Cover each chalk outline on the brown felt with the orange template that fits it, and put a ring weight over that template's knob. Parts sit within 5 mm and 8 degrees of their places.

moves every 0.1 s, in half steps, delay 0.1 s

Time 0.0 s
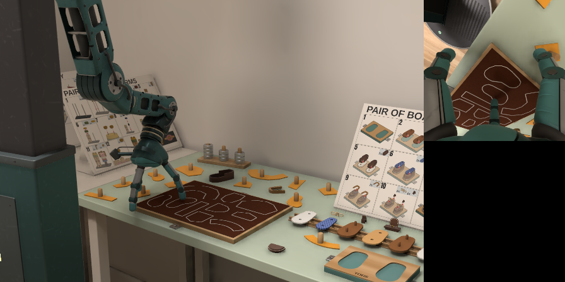C516 R456639613500600500548500588148t500416653i573542653m427542653e434554577

hold
R500496500504500499500t500506500i495497500m505497500
R500488500510500493500t500512500i490494500m510494500
R499480499516498490500t500511500i490494500m510494500
R499476501521498487500t500509500i491495500m509495500
R497474508521490487500t500506500i491495500m509495500
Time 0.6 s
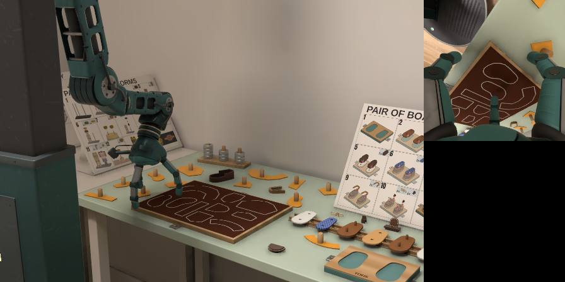C516 R456636614505600508547491588128t500427653i563536653m437536653e431555572

R497474520518474485500t500505500i491495500m509495500
R497474534510452485500t500505500i491495500m509495500
R497474548502432484500t500507500i491495500m509495500
R498474564493418484500t500508500i491495500m509495500
R497474574487412487500t500508500i490494500m510494500
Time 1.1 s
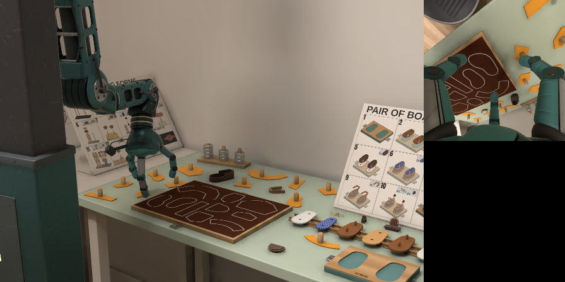C516 R455629622510597522508477597102t500437653i550529653m450529653e427556566

R497472582480412491500t500508500i490494500m510494500
R498472586475412497500t500508500i490494500m510494500
R498472592470412501500t500508500i490494500m510494500
R497474593472412503500t500508500i489494500m511494500
R494474596479412501500t500512500i490494500m510494500
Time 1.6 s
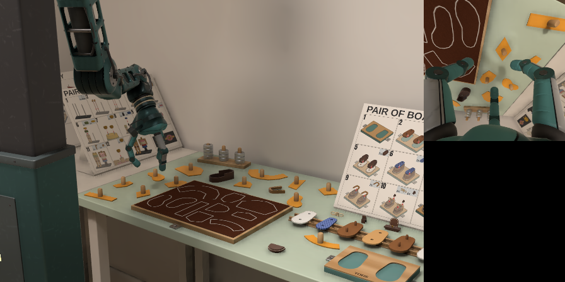C516 R454622644502600507434496575071t500450653i535520653m465520653e430552587

R494476596490410501500t500512500i495497500m505497500
R495478592497408500500t500513500i497498500m503498500
R495480586500408500500t500502499i496498499m504498499
R495482578503414500500t500504498i492495497m508495497
R497486565503426500500t500504500i500500499m500500499
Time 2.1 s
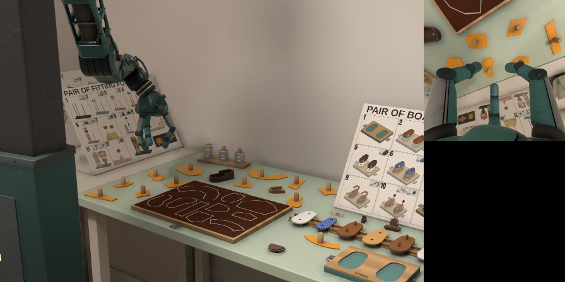C516 R453616668500600499400500503049t500463652i526515653m474515653e429544604

R497490551503440500500t500506499i497498499m503498499
R498492538501454501500t500508499i493496498m507496498
R500494525500470500500t500499500i502501501m498501501
R501496516501484499500t500499501i505503502m495503502
R499500507503494500500i507504502m493504502
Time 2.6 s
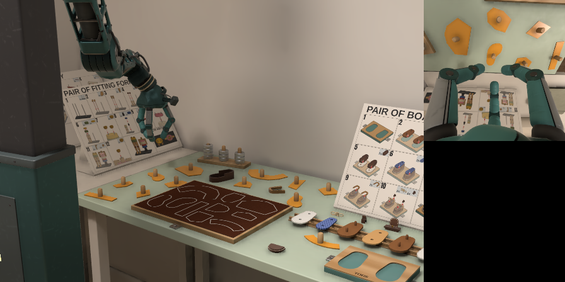C516 R452614679500600499408500461037t500470652i522513651m478513651e429541608

R499500501501498501500
hold
hold
hold
R501506499
R500518500e500518500
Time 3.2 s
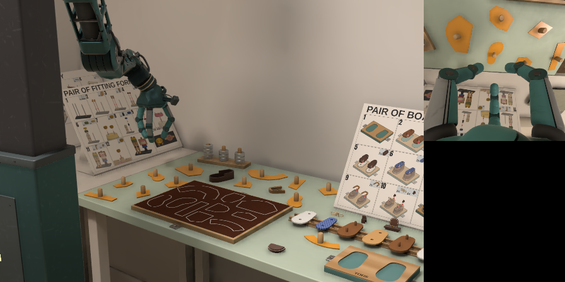C516 R452614679500600500409500459047t500468652i527516653m473516653e429541608

R500534500e500536500
R500548500e499546501
R500556500e500542503
R500550500e500542503
R500542500e500542500
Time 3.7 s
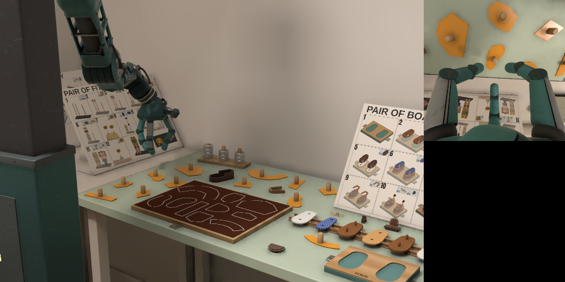C516 R452625679500600500409500459047t500468652i527516653m473516653e429549608

R500540500e500542500
R500542500e500542500
R500536500e500544497
R500520500e499538496
hold
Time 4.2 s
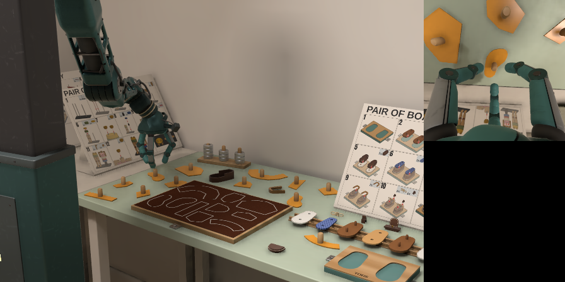C516 R452635679500600500409500459047t500468652i527516653m473516653e429560608

hold
hold
hold
R501504501i499500500m501500500
R500516503t500506500i495497500m505497500
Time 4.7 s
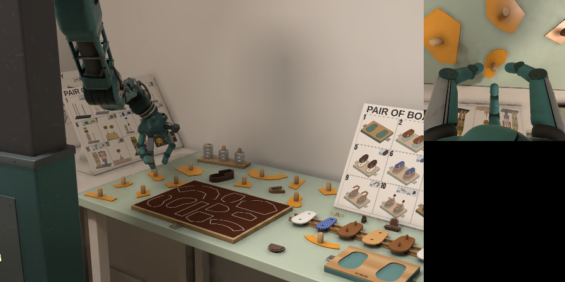C516 R452635679500600500409500459047t500468652i527516653m473516653e429563608

R500530503t500512500i490494500m510494500
R499536501t500512500i489494500m511494500
R499530501t500512500i489494500m511494500
R500518500t500502499i497498499m503498499
R500508500t500506498i493496497m507496497
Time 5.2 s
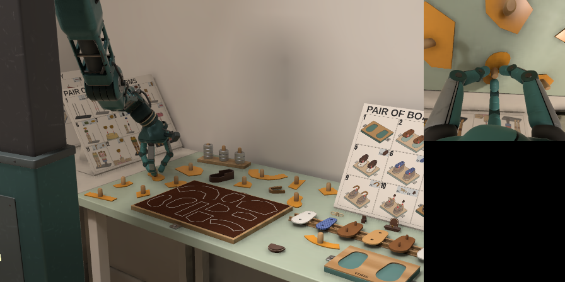C516 R452642679500600500409500459019t500483653i516509653m484509653e430560611

Rt500504500i496498500m504498500
Rt500502500i497498499m503498499
Rt500504498i493496497m507496497
R500498500t500508495i488493492m512493492
R500486500i489494493m511494493
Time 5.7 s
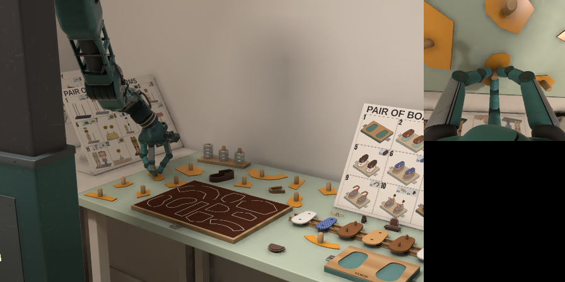C516 R452642680500600500409500459010t500486651i511507651m489507651e430560611

R501472499500502500500t500509496i489494494m511494494
R501460496500508500500
R501456490500516500500
R506462483500538500500
R509474472500560500500
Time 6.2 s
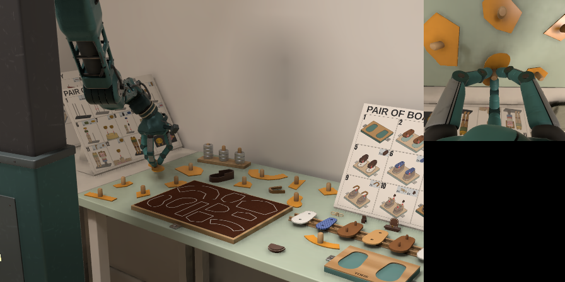C516 R453634678500600501406500467009t500487651i511506651m489506651e429562608

R513482465500578500500
R514486460506586500500
R514488460518588499500
R513490459533584499500
R513494456545576500500
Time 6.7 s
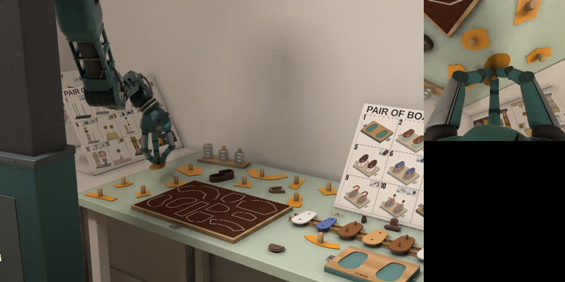C516 R456630669503599510407499538009t500487651i511506651m489506651e430563607

R512496455554572500500
R513496453554574506500
R516494453549576513500
R517496452542578523500
R517498449535580530500
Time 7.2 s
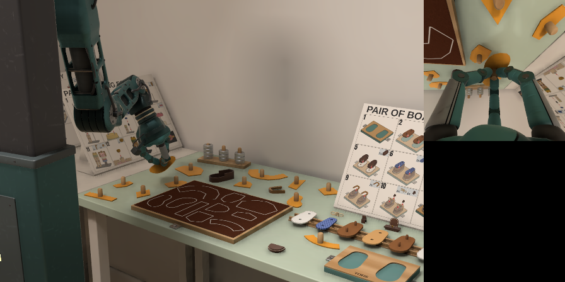C516 R460628658517587546451466581009t500487651i511506651m489506651e429574583

R519498448527580536500
R520496446522580540500
R520498446521580541500
R520500446521580541500
R519500448521580541500
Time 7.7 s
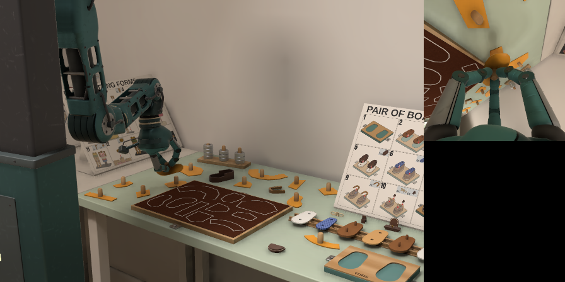C516 R465627645524583551528444578009t500487651i511506651m489506651e429577571

R519500448521580541500
R517502449521580541500
R516504451522580540500
R516504453517580540500
R516504456512582541500
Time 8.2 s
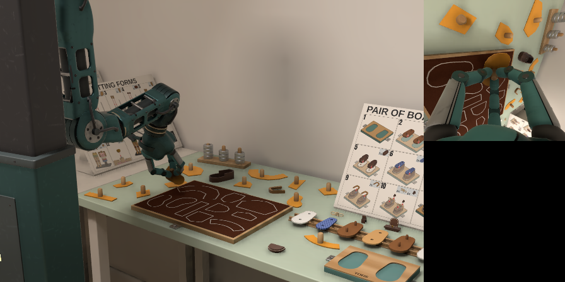C516 R470627631530583547587456523009t500487651i511506651m489506651e425578560

R516504462507582544500
R516506465500580545500
R516508468491578545500
R514508469481576544500
R513508473474568542500
